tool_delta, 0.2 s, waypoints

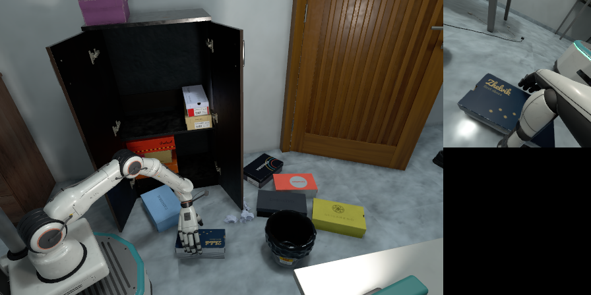R -174 1216 935, 21 98 4, -2 4 -100, 136, tips 21 -22 172, 30 155 173, 5 155 175, -18 156 169, -40 152 142. Base. Camera 1315, -3 56 83, 100 5 0

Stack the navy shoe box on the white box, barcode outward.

R497500515500500499499t500500499i500500500m500500500l500500500 B500500500
